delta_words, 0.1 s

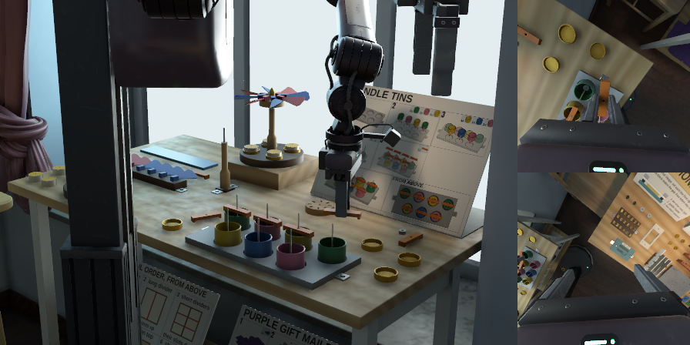R 197 171 890, 0 100 0, -2 0 -100, 110. L 158 522 1388, 0 100 0, -30 0 -96, 16. Base. Camera 665, 0 31 95, 100 0 0

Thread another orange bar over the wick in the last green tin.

R right 0 L left 13 away 23 cw 8 tipleft 1 close 4 B500500500
